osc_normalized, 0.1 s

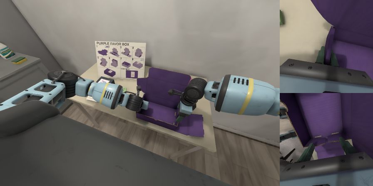R 483 -98 85, 0 1 -100, 100 2 0, 83. L 508 135 28, 57 -2 -82, -1 -100 2, 13. Base. Head 20 50. Camera 160 25 573, 61 22 -76, 34 -94 0

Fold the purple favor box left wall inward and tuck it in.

[0.000, 0.000, 0.000, 0.000, 0.000, 0.000, -0.54, -0.002, -0.013, 0.031, 0.000, 0.000, 0.000, 0.76, 0.000, 0.000, 0.000, 0.000, 0.000]
